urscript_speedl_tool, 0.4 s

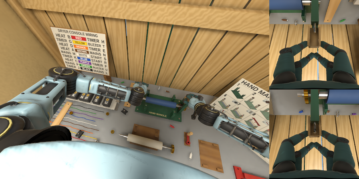R 369 586 319, 16 62 77, -98 0 21, 27, tips 18 -20 131, 19 23 131, -19 5 130, -19 -6 130. L 48 558 395, 19 64 74, -97 0 24, 27, tips 18 21 131, 19 -22 130, -19 -5 130, -19 6 130. Base. Camera 1617, 0 84 55, 100 0 0

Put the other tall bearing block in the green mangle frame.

speedl(in_tool([0.107, -0.004, 0.079, 0.00, -0.02, 0.00]), a=5) # right
rq_move(228) # right
set_thumb([0.000, 0.000, 0.000]) # right
set_index([0.000, -0.003, -0.002]) # right
set_middle([0.000, 0.000, 0.000]) # right
set_ring([0.000, 0.000, 0.000]) # right
speedl(in_tool([0.000, 0.000, 0.000, 0.00, 0.00, 0.00]), a=5) # left
rq_move(227) # left
set_thumb([0.000, 0.000, 0.000]) # left
set_index([0.000, 0.000, 0.000]) # left
set_middle([0.000, 0.000, 0.000]) # left
set_ring([0.000, 0.000, 0.000]) # left
set_base([0.000, 0.000, 0.000])
